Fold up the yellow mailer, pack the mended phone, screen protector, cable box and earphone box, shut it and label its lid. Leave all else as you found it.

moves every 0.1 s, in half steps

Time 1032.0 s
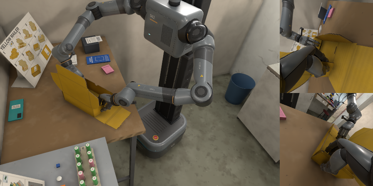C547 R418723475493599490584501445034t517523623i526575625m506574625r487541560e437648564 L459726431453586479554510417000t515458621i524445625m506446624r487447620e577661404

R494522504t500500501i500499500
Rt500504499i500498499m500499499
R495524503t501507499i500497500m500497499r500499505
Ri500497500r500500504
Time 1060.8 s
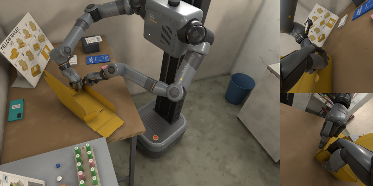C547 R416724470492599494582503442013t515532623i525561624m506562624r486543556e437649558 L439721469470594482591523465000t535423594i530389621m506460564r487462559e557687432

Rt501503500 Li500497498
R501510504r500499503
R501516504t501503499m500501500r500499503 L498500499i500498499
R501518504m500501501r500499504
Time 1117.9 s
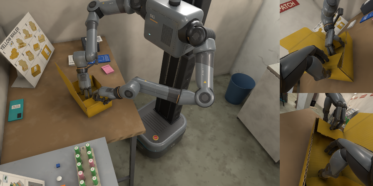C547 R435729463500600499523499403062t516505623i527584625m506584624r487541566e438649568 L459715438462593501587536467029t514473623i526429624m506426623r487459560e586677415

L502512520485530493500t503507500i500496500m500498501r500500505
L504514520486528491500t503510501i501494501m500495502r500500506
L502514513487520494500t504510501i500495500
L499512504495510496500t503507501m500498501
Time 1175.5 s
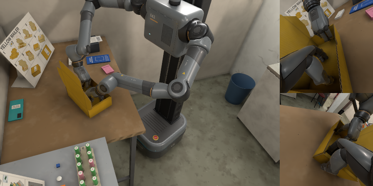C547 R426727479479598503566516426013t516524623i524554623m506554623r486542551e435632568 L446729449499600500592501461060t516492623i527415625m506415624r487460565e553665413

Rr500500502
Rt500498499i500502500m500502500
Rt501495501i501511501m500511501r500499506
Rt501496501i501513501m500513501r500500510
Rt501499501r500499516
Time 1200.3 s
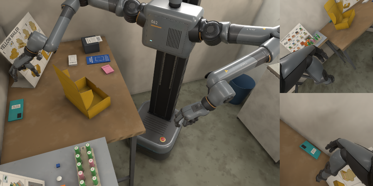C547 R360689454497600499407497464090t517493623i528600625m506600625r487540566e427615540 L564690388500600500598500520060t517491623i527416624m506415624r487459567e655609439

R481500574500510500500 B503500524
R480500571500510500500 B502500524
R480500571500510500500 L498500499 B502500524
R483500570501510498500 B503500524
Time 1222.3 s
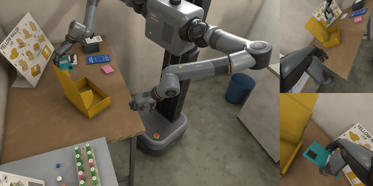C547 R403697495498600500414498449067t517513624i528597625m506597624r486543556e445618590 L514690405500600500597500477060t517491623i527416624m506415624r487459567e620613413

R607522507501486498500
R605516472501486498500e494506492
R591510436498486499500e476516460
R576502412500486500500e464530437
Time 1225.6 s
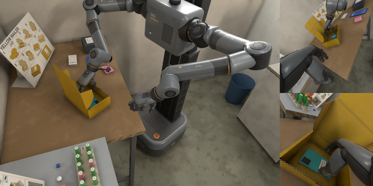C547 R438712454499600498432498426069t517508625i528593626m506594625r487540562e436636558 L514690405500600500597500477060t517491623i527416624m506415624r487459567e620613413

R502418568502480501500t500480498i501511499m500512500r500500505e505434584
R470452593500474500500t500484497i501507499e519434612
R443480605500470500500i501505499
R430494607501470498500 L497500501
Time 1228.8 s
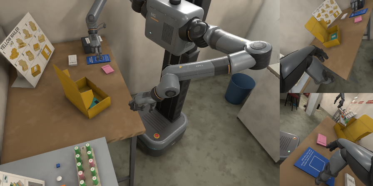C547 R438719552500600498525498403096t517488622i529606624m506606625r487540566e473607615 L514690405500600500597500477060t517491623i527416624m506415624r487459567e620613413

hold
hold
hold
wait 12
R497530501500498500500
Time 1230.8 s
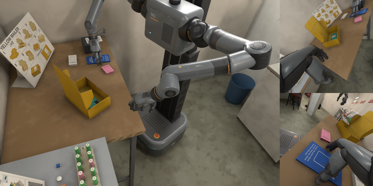C547 R437730552501600498527498404096t517488622i529606624m506606625r487540566e463609609 L513690405500600500597499478060t517491623i527416624m506415624r487459567e620613413

hold
hold
Rt500509502i500498501m500497500
Rt500511502i500496501m500495500
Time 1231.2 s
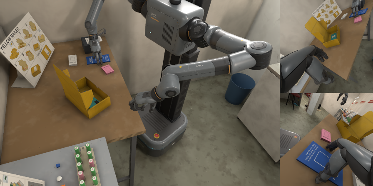C547 R437730552500600498527498404096t517491623i529605624m506606624r487540566e462609608 L514690405500600500597500477060t517491623i527416624m506415624r487459567e620613413

Ri500496501
Rt500507500i499494500m500494500
Rt500506500i499495500m500494500
Rt500507501i500495500m500494501
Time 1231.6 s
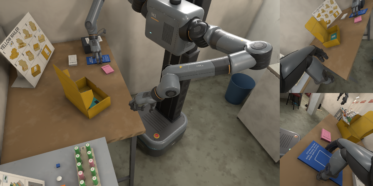C547 R437730552500600498527498404085t517497623i528597625m506600624r487540566e462609608 L514690405500600500597500477060t517491623i527416624m506415624r487459567e620613413

Rt500508501i500495500m500494501
R500502500t500503500i500499500m500494500
hold
Rm500495500
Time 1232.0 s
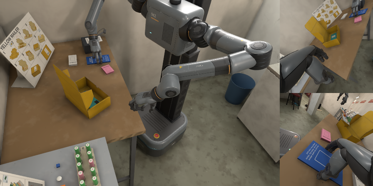C547 R437730552500600498527498404082t517498623i528597624m506597624r487540566e462609608 L514690405500600500597500477060t517491623i527416624m506415624r487459567e620613413

Rt500506501i500496501m500498501
Rt500511502i499494501m500496501r500500498
Rt500517501i499492501m500493500r500500497
Rt501518501m500493500
R500502500t501517501r500500497
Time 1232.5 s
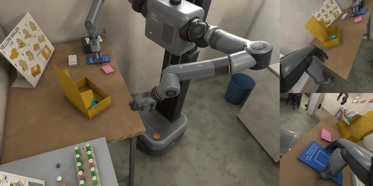C547 R437730552500600498527498404080t516499623i528595625m506596624r487540564e462609608 L514690405500600500597500477060t517491623i527416624m506415624r487459567e620613413

R501496498r500500497
R501486498r500500497
R500468500
R500458500i499492501r500500497
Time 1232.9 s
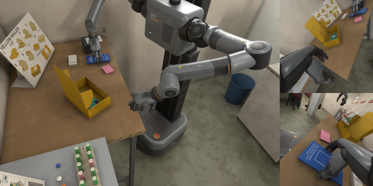C547 R437728552500600498527498404079t516500624i528595625m506596624r487540561e466609611 L514690405501600500597499478060t517491623i527416624m506415624r487459567e620613413

R502470501
R500488500
Rr500501498
hold
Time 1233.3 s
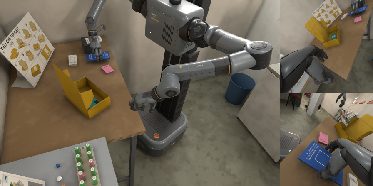C547 R437723552500600498527498404079t516500624i528595625m506596624r487541558e470608613 L514690405500600500597500477060t517491623i527416624m506415624r487459567e620613413

R500492500
R501448498500506500500r500502499e542486520
R500402494500516500500e576476532
R493392478500522500500e571478526
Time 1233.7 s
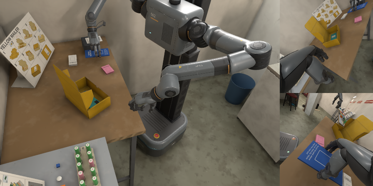C547 R437715552500600498523498403079t516500624i528595625m506596624r486542556e478605617 L514690405501600500597499478060t517491623i527416624m506415624r487459567e620613413

R480406453500526500500e539486511
R463444422501528498500
R452480399501528498500
R447500389500528500500
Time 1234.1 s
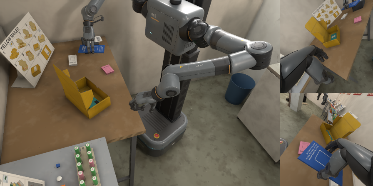C547 R430699536500600499501499400079t516500624i528595625m506596624r486543556e477603616 L514690405500600500597500477060t517491623i527416624m506415624r487459567e620613413

R449506388499528502500
R454504387499528502500
R458502387497528501500
R473504385497528501500
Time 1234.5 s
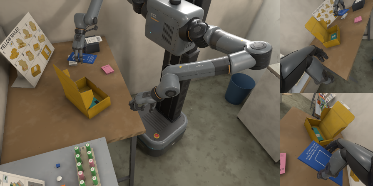C547 R419699512500600499480499402079t516500624i528595625m506596624r486543556e459608605 L514690405500600500597500478060t517491623i527416624m506415624r487459567e620613413

R494506388497526501500
R520502391499526504500
R548502396499528502500e452540442
R564500397499528502500
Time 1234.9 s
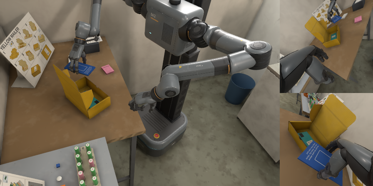C547 R423700488500600499460499408079t516500624i528595625m506596624r486543556e447616593 L514690405500600500597499478060t517491623i527416624m506415624r487459567e620613413

R571500397499528504500
R570504399497528501500
R564506399498528499500
R539528403500528500500e473556387
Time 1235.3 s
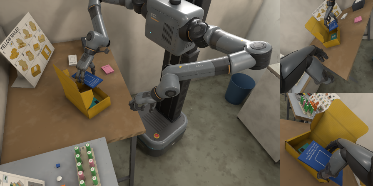C547 R436700469499600498444498417079t516500624i528595625m506596624r486543556e438629574 L514690405500600500597500478060t517491623i527416624m506415624r487459567e620613413

R507554411499528502500
R487584439499518502500
R485608470500508500500
R488596492
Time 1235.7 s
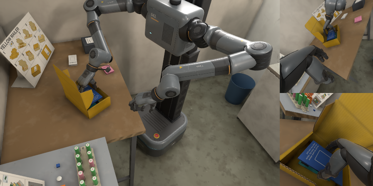C547 R437714452499600499431498427079t516500624i528595625m506596624r486543556e437643556 L514690405500600500597500478060t517491623i527416624m506415624r487459567e620613413

R495570503t501513501i500493501e508534490
R498538506t500505500i500497500m500498500
R499514502t500499500i500501500m500501500
Rt500499500
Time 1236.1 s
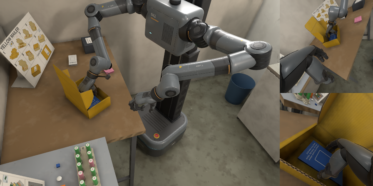C547 R436727452499600499431498428081t516498623i528596624m506596624r486543556e438647554 L514690405500600500597500477060t517491623i527416624m506415624r487459567e620613413

Rt500499500i500502500m500502500
Rt500499500i500502500m500502500
R500500500t500497500i500503500m500504500
Rm500502500
Rt500498500r500498504
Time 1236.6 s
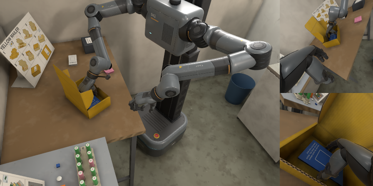C547 R436727452499600499431498428089t516495623i528600625m506600624r486543556e438648554 L514690405500600500597500477060t517491623i527416624m506415624r487459567e620613413

Rr500497506
Rt501499500i500499500r500498507
Rr500499506
Rr500500504
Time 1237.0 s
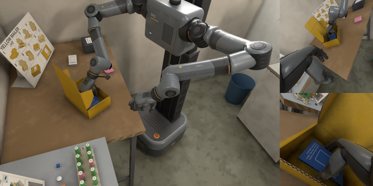C547 R436727452499600499431498428090t517493623i528599625m506600624r487540564e438648554 L514690405500600500597500477060t517491623i527416624m506415624r487459567e620613413

Rr500500503
hold
R500496500
R499458502
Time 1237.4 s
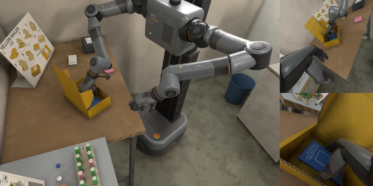C547 R436727452499600499431498428090t517493623i528599625m506600624r487540567e438647554 L514690405500600500597500477060t517491623i527416624m506415624r487459567e620613413

R503412503t500503500i500498500m500498500
R515392518500504500500t500507500i499494500m500494500e489440526
R527396539500508500500e493440540
R509422566502510501500t500505500i500495500m500494500e500446563
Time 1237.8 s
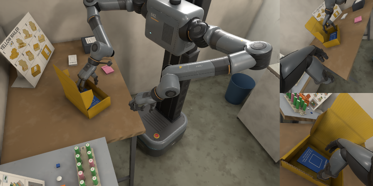C547 R440704457498600498428497430078t517500623i528594625m506595624r487540567e436636561 L514690405500600500597500477060t517491623i527416624m506415624r487459567e620613413

R480454590502514501500t500504500i500498500m500498500
R453480600501516498500t500502500i500498500m500497500
R437494603501516498500
R430500599503514499500m500499500
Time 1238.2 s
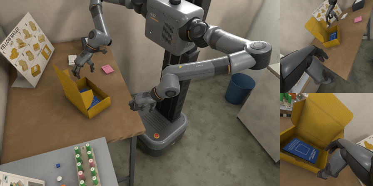C547 R431700477498600498422498438073t517502623i528591625m506592624r487540567e440627580 L514690405500600500597500477060t517491623i527416624m506415624r487459567e620613413

R431500597502514501500
R433500598500516500500
R434500600500516500500
R437498603500516500500
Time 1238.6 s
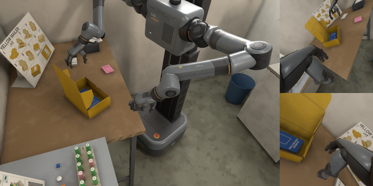C547 R414700501498600499414498448073t517502623i528591625m506592624r487540567e449618596 L514690405500600500597500477060t517491623i527416624m506415624r487459567e620613413

R441498605500516500500
R445496606502516501500
R447494607502516501500
R447496607500516500500
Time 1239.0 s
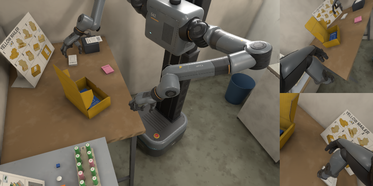C547 R402699524498600499409498459073t517502623i528591625m506592624r487540567e460608606 L514690405500600500597500477060t517491623i527416624m506415624r487459567e620613413

R449498607500516500500
R452520598500516500500
R459552583500516500500
R474584552500514500500
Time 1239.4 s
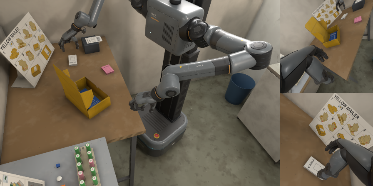C547 R393706544498600499405498470073t517502623i528591625m506592624r487540567e464605608 L514690405500600500597500477060t517491623i527416624m506415624r487459567e620613413

R489604520500510500500
R499578502500506500500
R503530499
hold
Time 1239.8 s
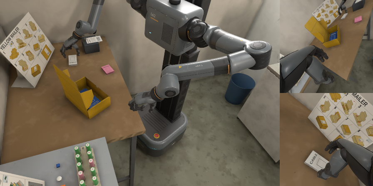C547 R392719545498600499404498474073t517502623i528591625m506592624r487540567e459612606 L514690405500600500597499477060t517491623i527416624m506415624r487459567e620613413

hold
hold
hold
R498502499
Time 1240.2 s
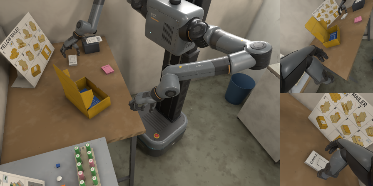C547 R392719545498600499404498474073t517502623i528591625m506592624r487540567e459612606 L514690405500600500597500478060t517491623i527416624m506415624r487459567e620613413

hold
R499500502
hold
R500500500
hold
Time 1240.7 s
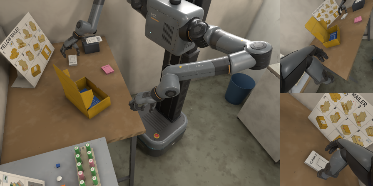C547 R392719545498600499404498474073t517502623i528591625m506592624r487540567e459613606 L514690405500600500597500477060t517491623i527416624m506415624r487459567e620613413

R501510498
R500538494500496500500
R500556494500492500500
R499550496
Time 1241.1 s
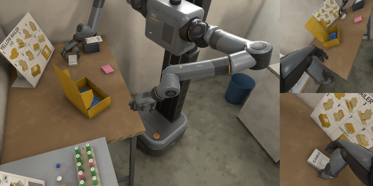C547 R392726544498600499404498471073t517502623i528591625m506592624r487540567e456617605 L514690405500600500597500478060t517491623i527416624m506415624r487459567e620613413

R500532500
R500514500
hold
hold
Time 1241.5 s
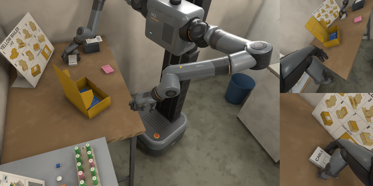C547 R392730544498600499405498470073t517502623i528591625m506592624r487540567e455620604 L514690405500600500597500478060t517491623i527416624m506415624r487459567e620613413

Rt500506500i500495500m500495500
Rt500507500
Ri499495500m500495500
Rt500507500i499495500m500495500
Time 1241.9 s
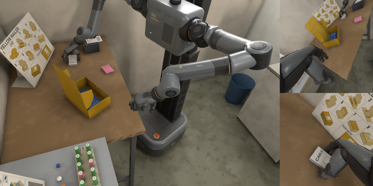C547 R392730544498600499405498470067t517504623i527586625m506588624r487540567e455620604 L514690405500600500597500477060t517491623i527416624m506415624r487459567e620613413

Rt500508500i499495500m500495500
Ri500495500m500495500
Ri500495500m500495500
Rt500508501i500495500m500495501
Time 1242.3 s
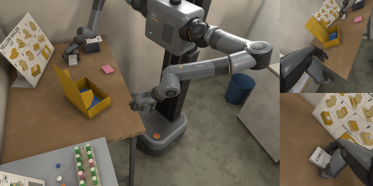C547 R392730544498600499405498470059t517506623i527580625m506583624r487540567e455620604 L514690405500600500597500477060t517491623i527416624m506415624r487459567e620613413

Ri500495500m500495501
Ri500495500m500495500
Rt500501500i500501500m500495500
Ri500501500m500495500
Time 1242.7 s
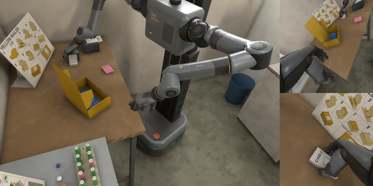C547 R392729544498600499405498470053t516508624i526577625m506577625r487540567e455620604 L514690405500600500597500477060t517491623i527416624m506415624r487459567e620613413

Rm500498500
Rt500506500i500497499
Rt501512500i500494499m500497499r500500497
Rt501517499i499493499m500495498
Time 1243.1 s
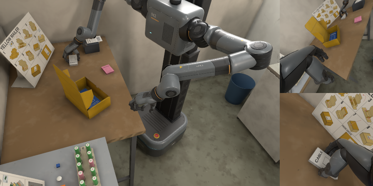C547 R392729544498600499405498470052t516507623i526576624m506576625r487540566e455620604 L514690405500600500597500478060t517491623i527416624m506415624r487459567e620613413

R500502500t501516500r500500497
R499496502t501516499i500494500m500494499r500500497
R497482501i499493500r500500497
R498464499m500493499r500500497
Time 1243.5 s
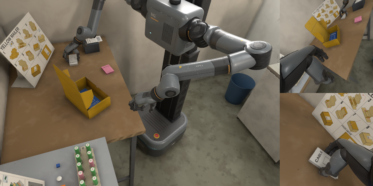C547 R392728544498600499405498470050t516510624i526576625m506576625r487540562e455619604 L514690405500600500597499477060t517491623i527416624m506415624r487459567e620613413

R501458498r500500497
R502474501
Rr500501498
hold
